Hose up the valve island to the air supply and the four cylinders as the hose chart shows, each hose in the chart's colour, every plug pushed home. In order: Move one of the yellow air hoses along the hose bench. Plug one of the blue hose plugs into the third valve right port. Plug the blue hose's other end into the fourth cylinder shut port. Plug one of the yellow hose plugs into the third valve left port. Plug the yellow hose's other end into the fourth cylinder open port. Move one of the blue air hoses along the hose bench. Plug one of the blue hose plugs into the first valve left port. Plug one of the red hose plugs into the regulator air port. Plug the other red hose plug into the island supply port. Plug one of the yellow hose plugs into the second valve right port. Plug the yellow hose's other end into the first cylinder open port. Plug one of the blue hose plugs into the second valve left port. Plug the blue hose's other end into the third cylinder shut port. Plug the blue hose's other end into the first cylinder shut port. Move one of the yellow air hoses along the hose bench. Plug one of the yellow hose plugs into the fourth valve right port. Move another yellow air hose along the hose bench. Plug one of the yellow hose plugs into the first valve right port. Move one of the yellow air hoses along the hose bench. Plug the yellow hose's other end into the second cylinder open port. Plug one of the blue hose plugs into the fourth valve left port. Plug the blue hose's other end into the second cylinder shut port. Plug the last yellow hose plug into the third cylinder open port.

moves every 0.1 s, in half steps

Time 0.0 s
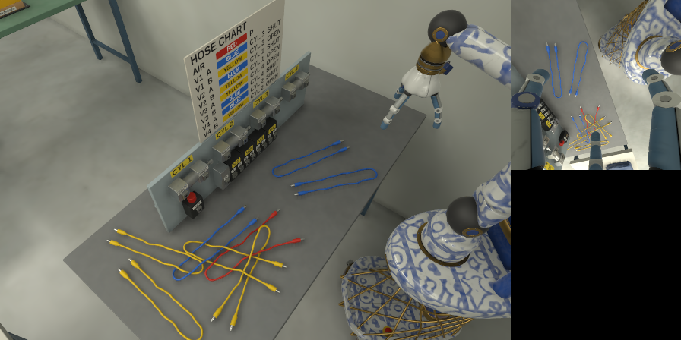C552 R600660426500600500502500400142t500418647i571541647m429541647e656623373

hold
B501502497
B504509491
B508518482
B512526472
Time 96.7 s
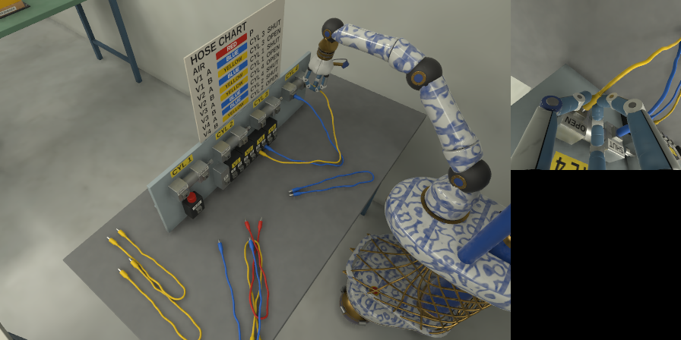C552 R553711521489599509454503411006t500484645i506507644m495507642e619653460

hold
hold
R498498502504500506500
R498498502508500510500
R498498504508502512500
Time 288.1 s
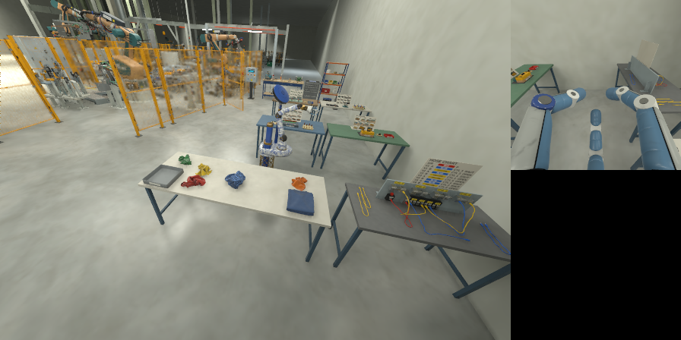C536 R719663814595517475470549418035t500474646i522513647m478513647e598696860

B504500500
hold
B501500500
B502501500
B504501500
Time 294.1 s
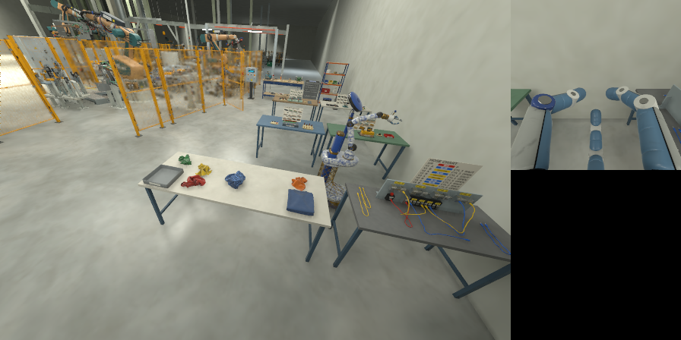C536 R964663767596517477471549418035t500474646i522513647m478513647e842696811

B547502501
B546502501
B545502500
B545502500
B543501500
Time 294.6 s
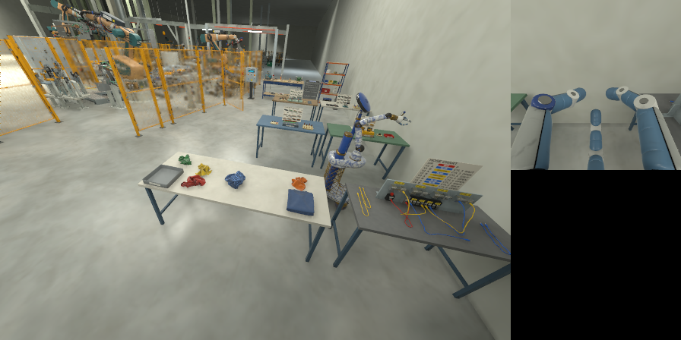C536 R989663763596517477472549418035t500474646i522513647m478513647e867696806

B541501501
B540502501
B539502500
B537501500
B536501500
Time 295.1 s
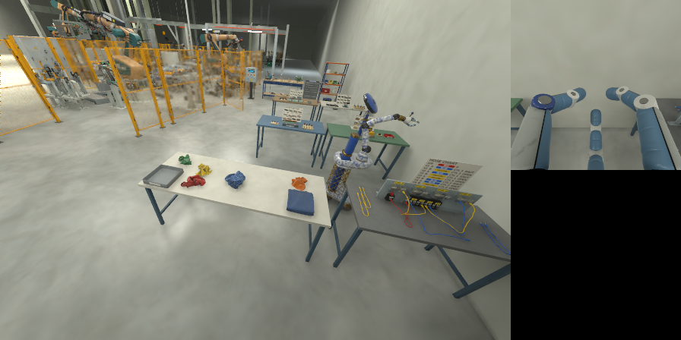C536 R999663759596517477472549417035t500474646i522513647m478513647e888696802

B534502500
B532502501
B531501501
B529501500
B528501500
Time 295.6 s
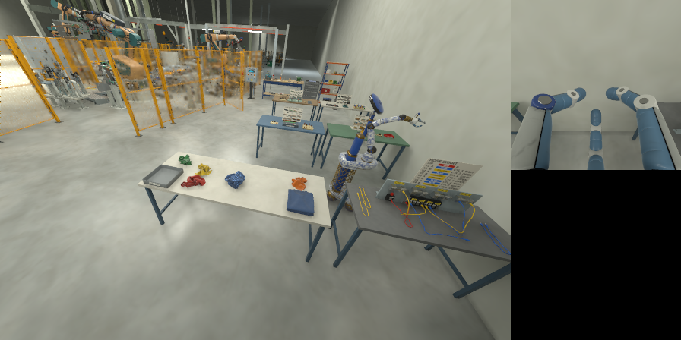C536 R999663755596517478472549417035t500474646i522513647m478513647e905696798

B526501500
B524501500
B521501500
B520501501
B519501501
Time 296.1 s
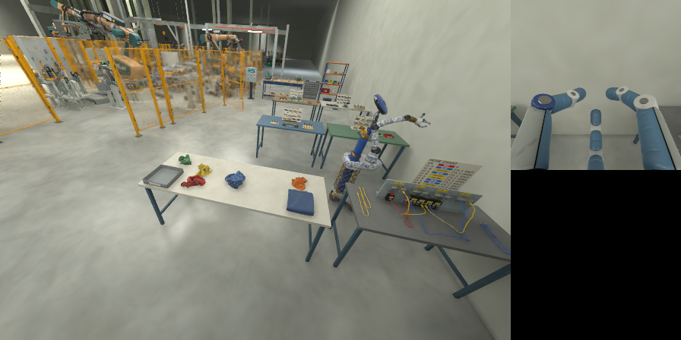C536 R999663753596517478472549417035t500474646i522513647m478513647e918696796

B516501500
B514501500
B513500500
B511500500
B508500500
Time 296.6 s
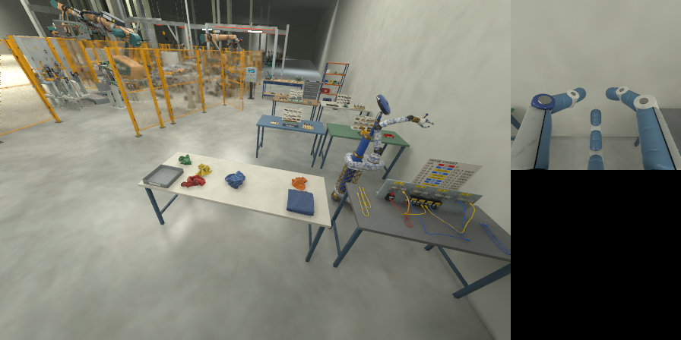C536 R999663752596517478472549417035t500474646i522513647m478513647e926696794

B506500500
B505500500
hold
B501501499
B502501495
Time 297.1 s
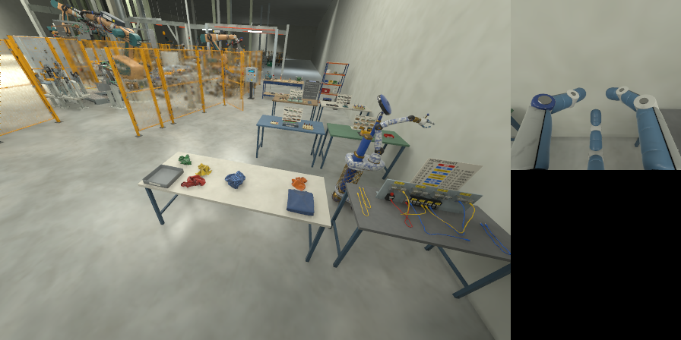C536 R999663751596517478472549417035t500474646i522513647m478513647e928696794

B504501488
B507501481
B509501475
B512502468
B514502462
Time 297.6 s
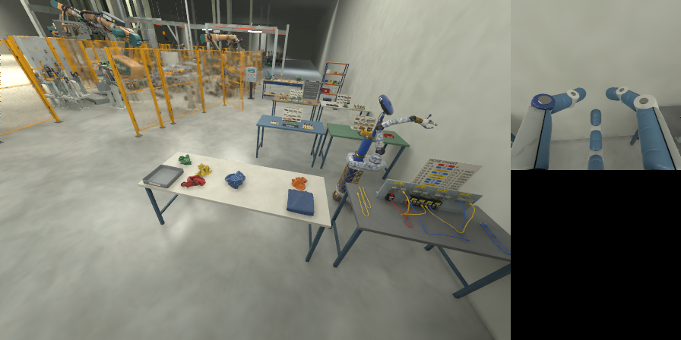C536 R999663742594517470465549420035t500474646i522513647m478513647e933696795

B516502456
B519503450
B521503445
B523503440
B524503435
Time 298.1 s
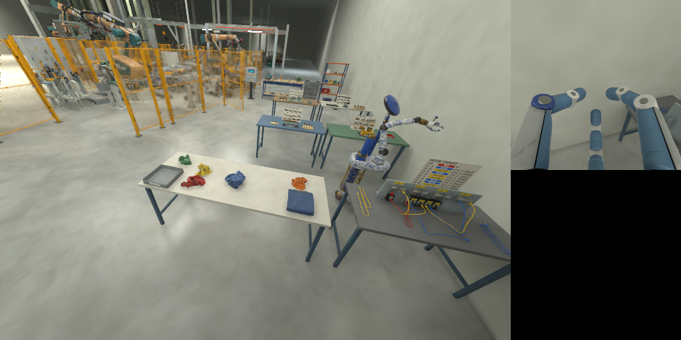C536 R999663720586517452450549428035t500474646i522513647m478513647e948696794

B525503431
B528503427
B529503425
B529503422
B530504420
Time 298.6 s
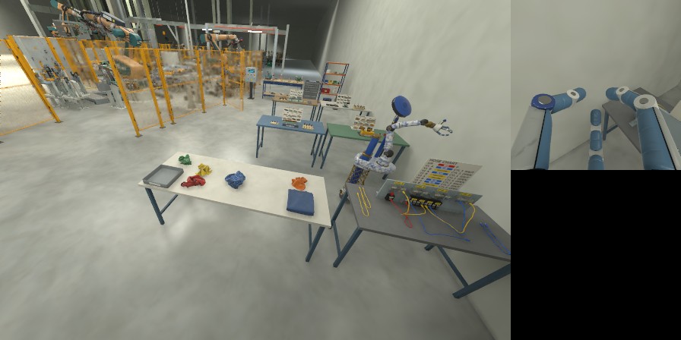C536 R999663687569517430432549445035t500474646i522513647m478513647e967696788

B530504419
B532503416
B532503416
B532504415
B531504416
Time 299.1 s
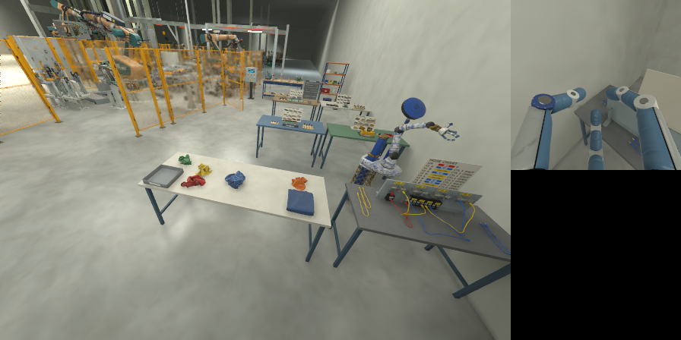C536 R999663654544517412418549469035t500474646i522513647m478513647e987696776

B530503419
B531503419
B530503422
B528503425
B527503428
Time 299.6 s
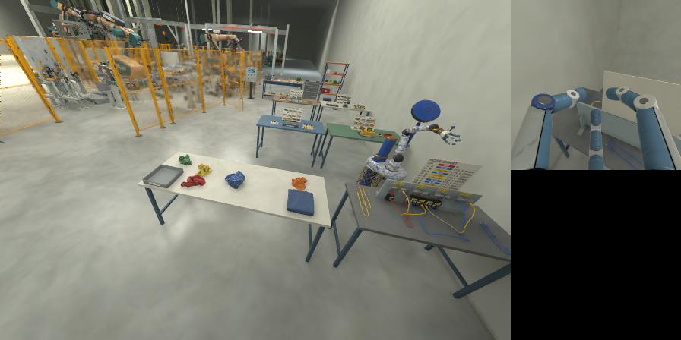C536 R999663629516517403413549495035t500474646i522513647m478513647e999696759

B526503431
B524503435
B522503442
B520503447
B518503451
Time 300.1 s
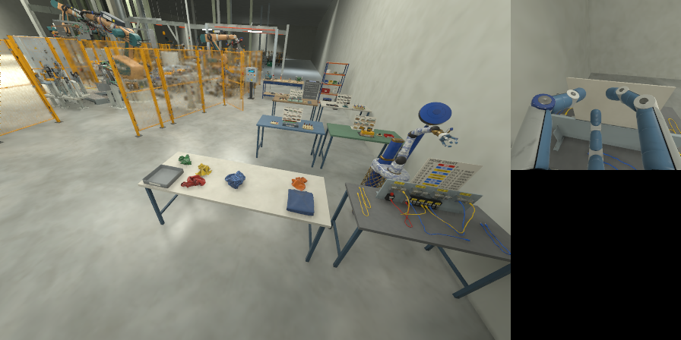C536 R983663616492517402414549515035t500474646i522513647m478513647e999696743

B516502456
B514502463
B511502470
B509502475
B507501482
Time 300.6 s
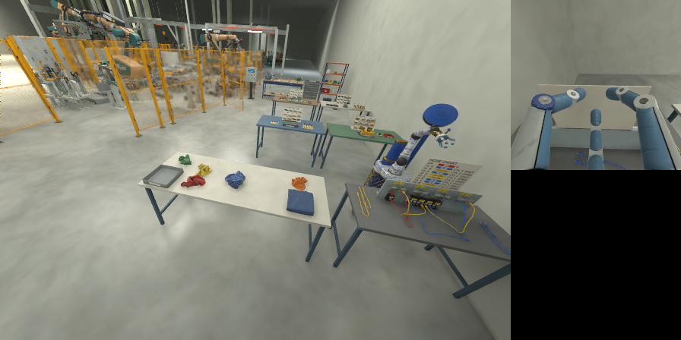C536 R968663611479517404417549527035t500474646i522513647m478513647e999696734

B504501489
hold
hold
hold
hold
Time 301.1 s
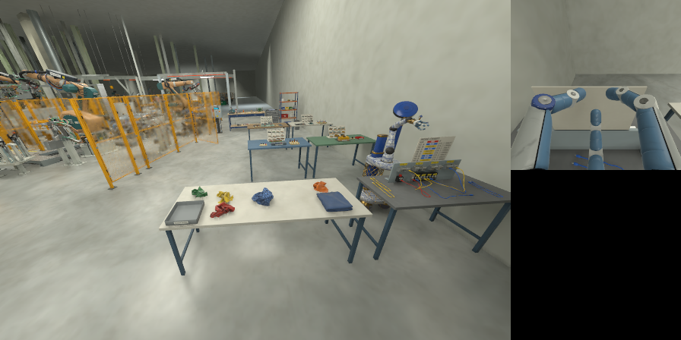C526 R999627771505517402413549505035t500474646i522513647m478513647e999660900

hold
hold
hold
R500508500502498507500
R500520503506496518500
R499534504508494533500
